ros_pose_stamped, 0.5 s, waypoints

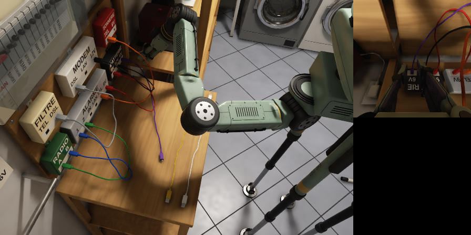R 810 -160 184, 58 0 -81, 0 100 0, 23. Base. Camera 540 638 873, 9 -60 -79, -97 -22 6
pose: {position: {x: 0.8103, y: -0.1598, z: 0.1843}, orientation: {x: -0.001, y: 0.952, z: 0.000, w: 0.305}}
gripper: {position: 0.0230}
base: {forward: 0.0000, left: 0.0000, turn_left: 0.000}

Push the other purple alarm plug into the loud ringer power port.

pose: {position: {x: 0.6689, y: -0.1463, z: 0.1844}, orientation: {x: -0.039, y: 0.953, z: 0.010, w: 0.301}}
